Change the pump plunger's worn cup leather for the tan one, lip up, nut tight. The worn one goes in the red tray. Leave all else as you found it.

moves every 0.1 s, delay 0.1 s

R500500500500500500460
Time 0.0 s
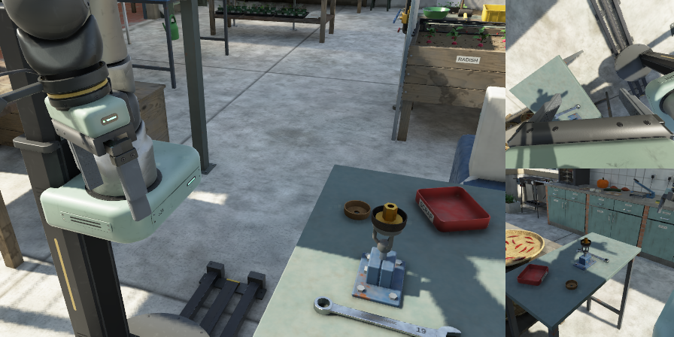C529 R457572365513599500432509572110e430489450

R506500503500500500460
R517501507500500501460
R530502511500500501460
R540502515500500501467
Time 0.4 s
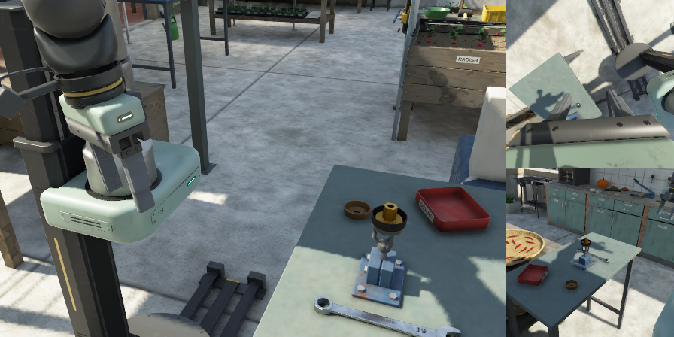C529 R462572367513599500432509572056e431489450

R547502519500501502500
R550502520500501502500
R550502519500500502500
R550502519
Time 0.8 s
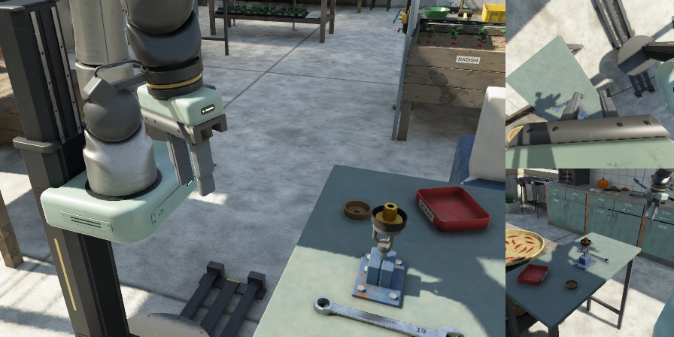C529 R483573375510600500432507573036e434489451

R550503520500500501500
R550502520500500502500
R550502519500500502500
R550503519500501502500
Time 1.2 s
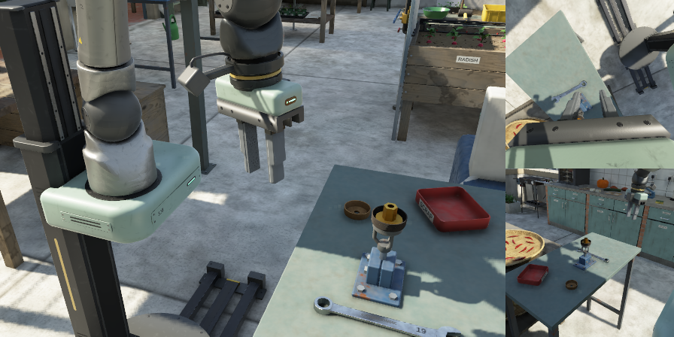C529 R505574384507600500432505573036e440490448

R550503520
R550503520500500501500
R549503520500500501500
R550504519500500502500
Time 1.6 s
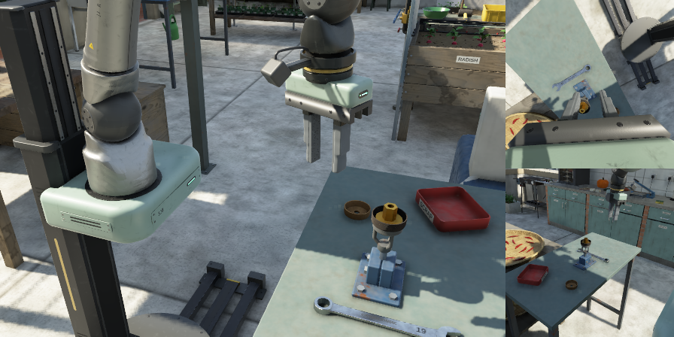C529 R527575393504600500432503574036e450494443

R550505519
R550506519500500501500
R545507518500501501500
R539509515500501501500e530519492
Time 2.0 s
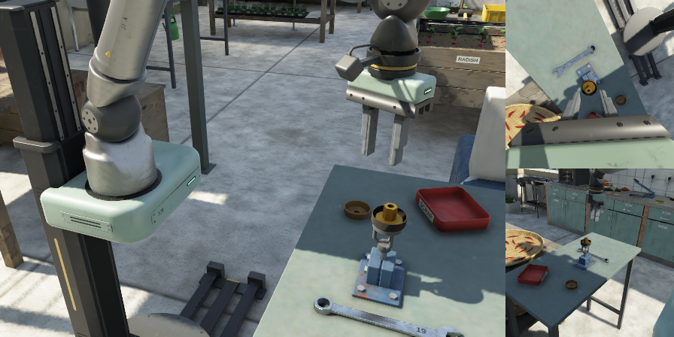C529 R549577401501600500433501574036e465500439

R527511510500500501500e522515493
R514512506
R505509502
R501504500
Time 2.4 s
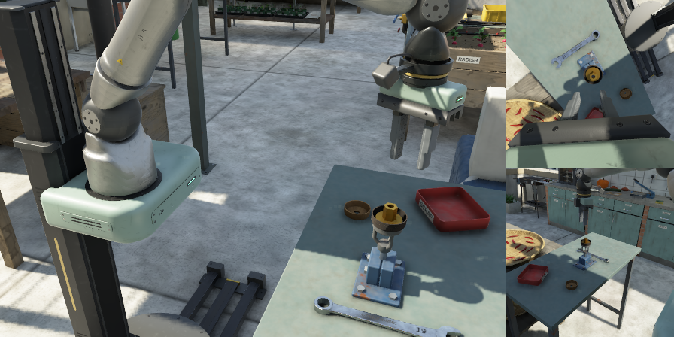C529 R559582405500600500433500574036e475507436

hold
hold
R497509500
R494521499
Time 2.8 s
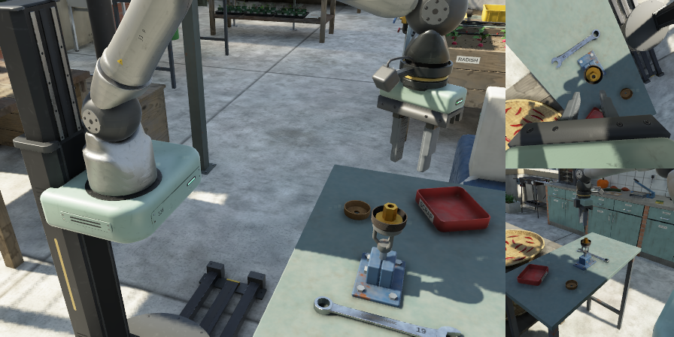C529 R559583405500600500433500574036e476507436

R492532498500501500500
R490537498
R492534499
R495527500
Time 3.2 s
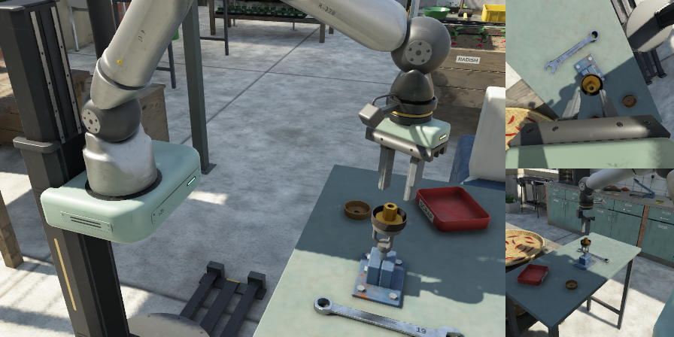C529 R555597405500600500433500575036e476507435

R498520500
R499515500
R500508500
hold
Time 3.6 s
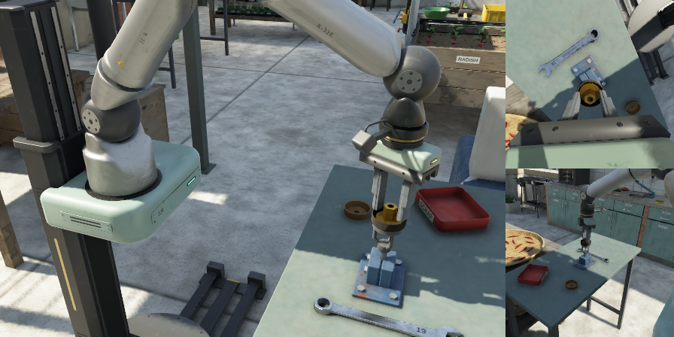C529 R554606405500600500433500575036e477509434

R500500500
R500500500500500500464
hold
hold
hold
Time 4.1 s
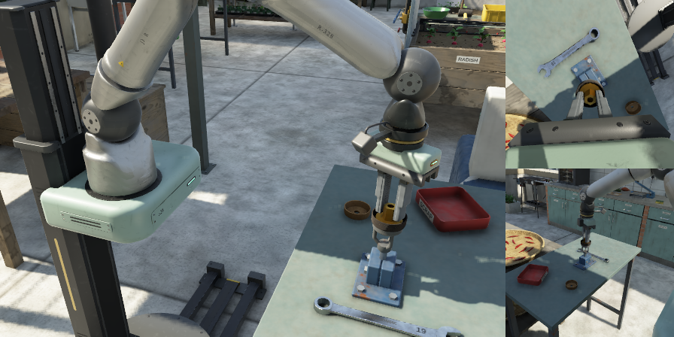C529 R554606405500600500433500575019e478509434

hold
hold
R501500499500477500500
R501500500500454500500e495502486
R500500499500446500500
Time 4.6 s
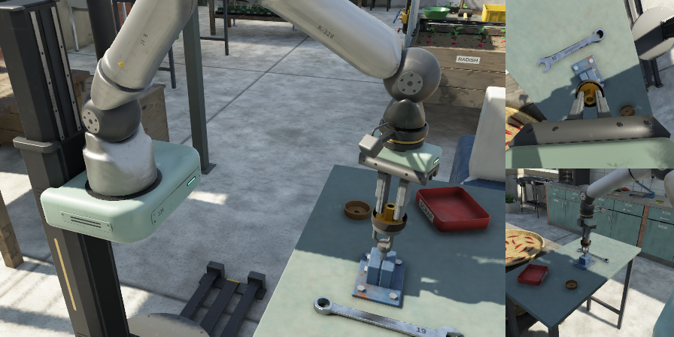C529 R554606405500600500418500558021e477509434

R500500499500445500500
R501500499500445500500
R501500500500445500500
R501500500500446500500e494505484
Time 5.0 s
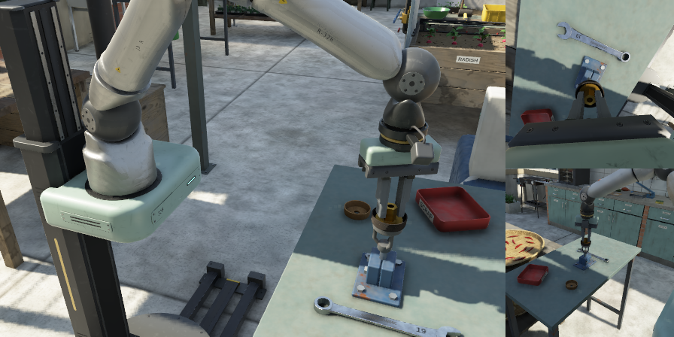C529 R554606405500600500402500479019e475510428

R500500501500446500500
R500500500500445500500
R500500500500445500500
R500500500500446501500
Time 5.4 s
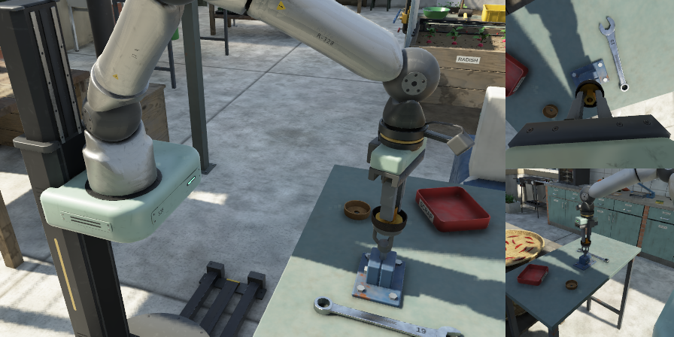C529 R554606405500600500449500414021e472512421

R500500500500446501500e495509483
R500500500500446500500
R500500500500446500500
R500500499500446500500
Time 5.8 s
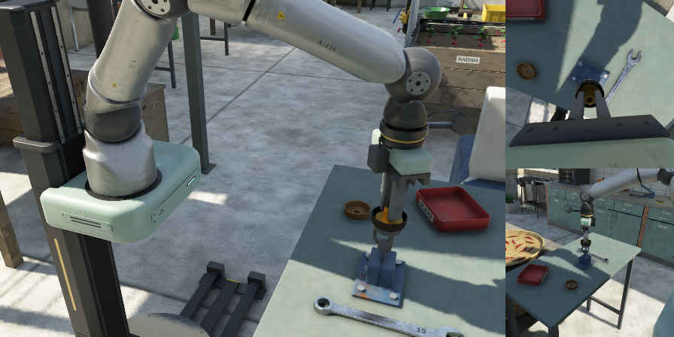C529 R554606405500600500528500404019e470515415

R500500499500446500500
R500500499500446500500e495512482
R500500499500447500500
R500500499500446500500
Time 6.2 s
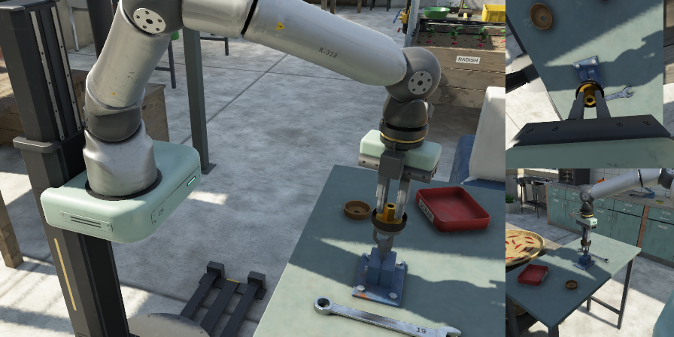C529 R554606405500600500589500455019e468519408

R500500499500446500500
R501500498500446500500e497515484
R501500498500446500500
R501500498500446500500
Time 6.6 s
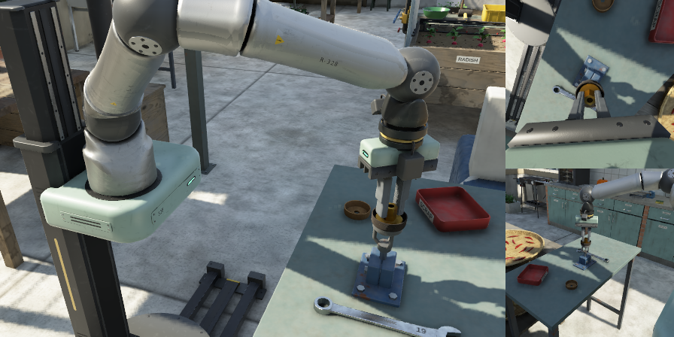C529 R554605405500600500594500534019e467525402

R501500499500449500500
R501500499500462500500e499513489
R502500499500477500510
R502500499500490500500
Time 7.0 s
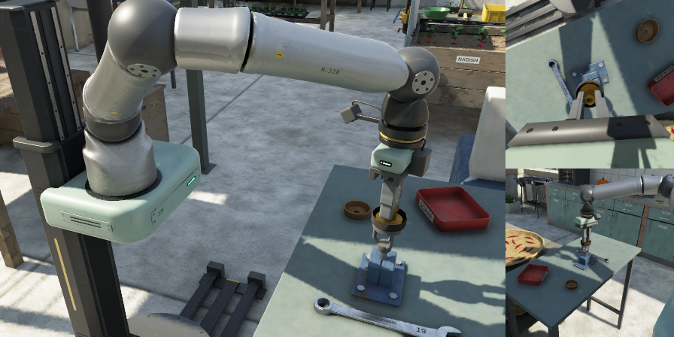C529 R554605405500600500554500584019e466530396

hold
R500500500501500500500
R500500500501504500500
R499500500500523500500
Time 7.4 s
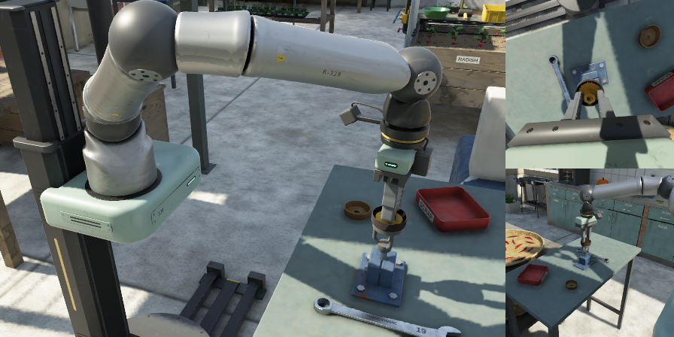C529 R554605405500600500550500587029e466532395

R500499501499544500500
R500499501500553500500
R500499500500555500500e502487513
R500499499500555500500
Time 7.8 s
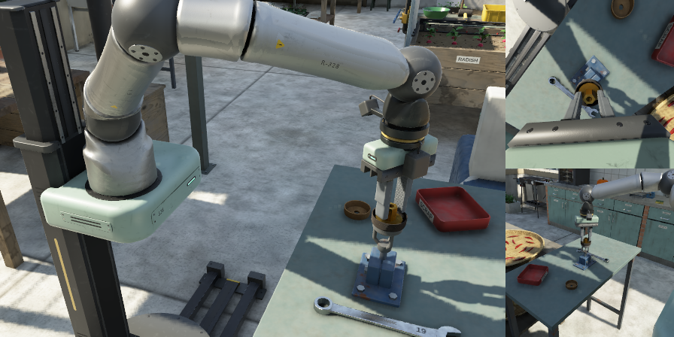C529 R554605405500600500592500539029e466526400

R501499500500554500500
R500499501500555500500
R500499500500555500500e503488514
R500500500500555500500
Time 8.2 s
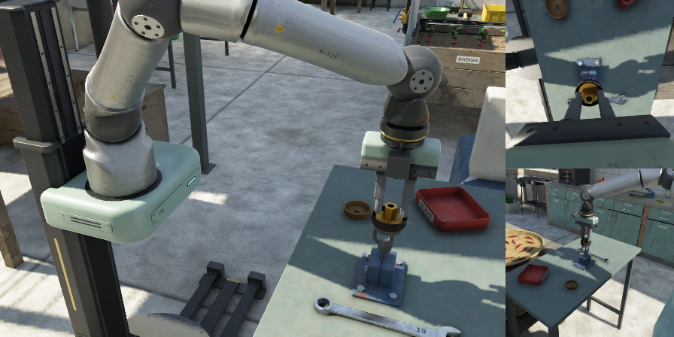C529 R554605405500600500591500458029e468521407

R500500500500554500500
R500500500500554500500
R499500500500555500500e504492514
R500500500500555500500
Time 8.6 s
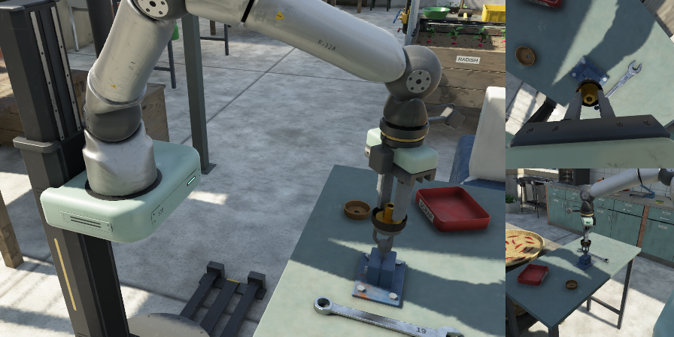C529 R554605405500600500530500405029e470516413

R500500500500555500500
R500499500500554500500
R500500500500554500500e505495513
R500500500500555500500
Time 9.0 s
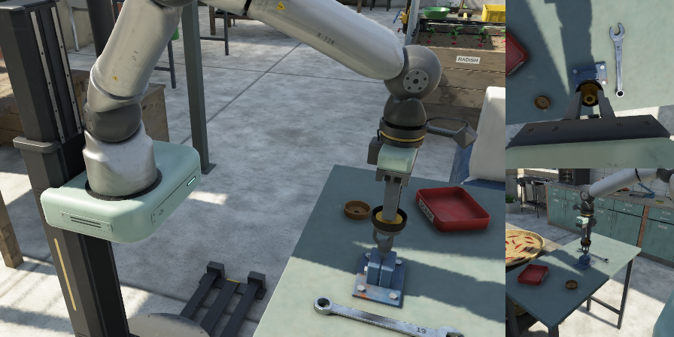C529 R554605405500600500450500414029e472512420

R500500500500555500500
R500500500500554500500
R500500500500554500500
R500500500500555500500e505497511
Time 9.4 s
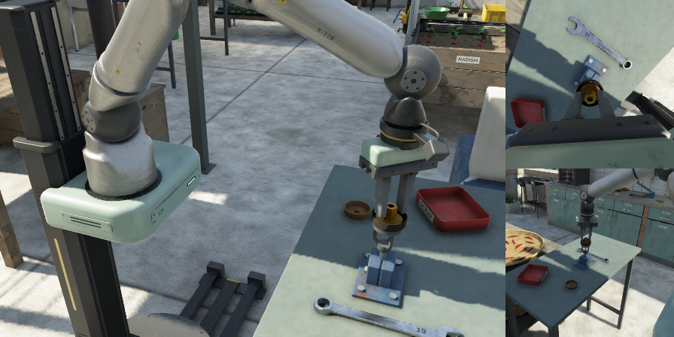C529 R554605404500600500402500479029e474510426

R500500500500555500500
R500500499500555500500
R500500501500553500500
R500500500500544500500
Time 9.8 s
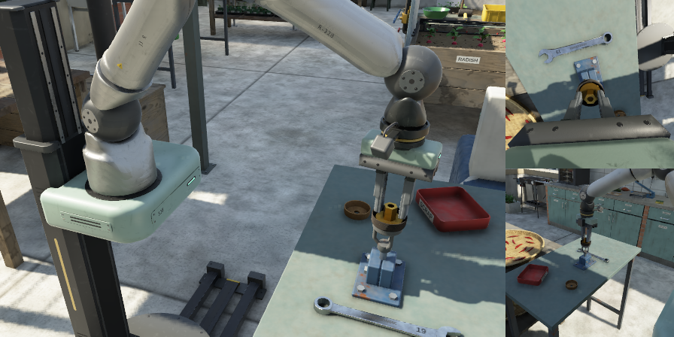C529 R554605405500600500419500559029e476509432

R500500500500533500500
R500500500500518500500
hold
hold
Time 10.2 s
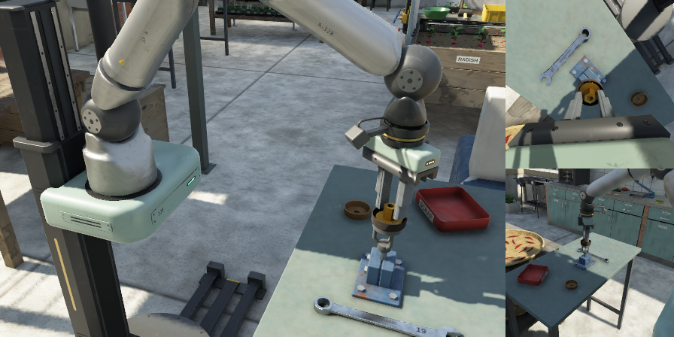C529 R554605405500600500449500586029e478509436

R500500500500500500471
hold
hold
hold
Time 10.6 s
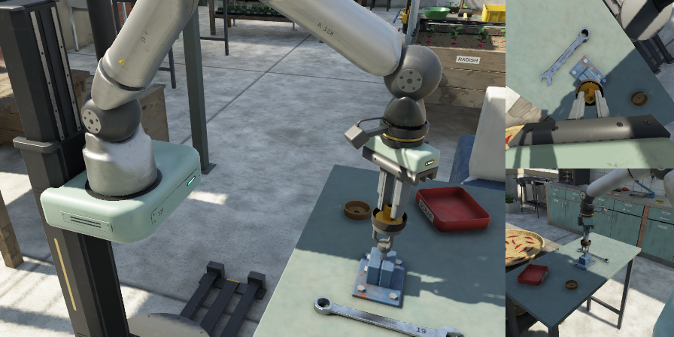C529 R554605405500600500449500586019e478509436

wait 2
R500500499500478500500e496501492
R500500499500456500500
R500500499500449500500
R500500499500448500500
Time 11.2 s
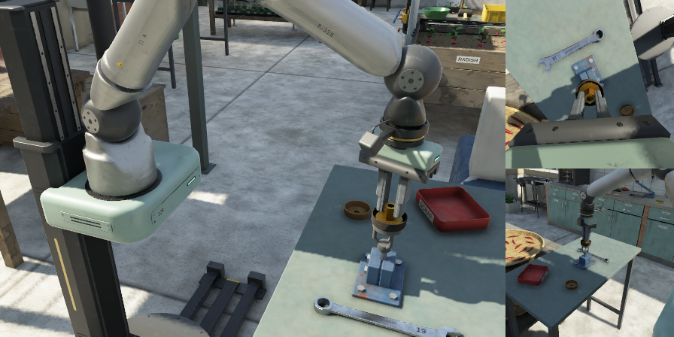C529 R554605405500600500419500558019e477509433

R501500499500448500500
R501500499500448500500e494503485
R501500499500448500500
R501500499500448500500
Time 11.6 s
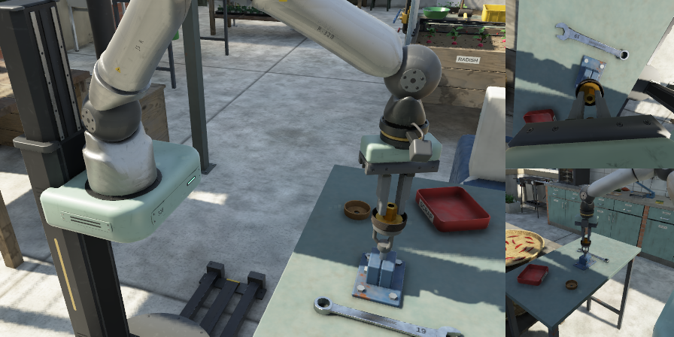C529 R554605405500600500401500483019e475510428

R501500499500447500500
R501500499500448500500e494506485
R501500499500448499500
R501500499501448499500
